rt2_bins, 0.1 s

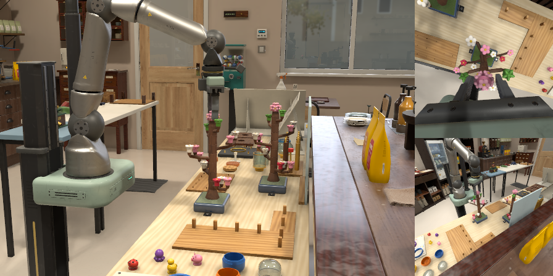R 456 34 307, 1 0 -100, 39 -92 0, 48. Camera 740 -1422 526, -20 96 -19, 98 20 0

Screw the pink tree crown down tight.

0 128 128 135 128 128 128 143
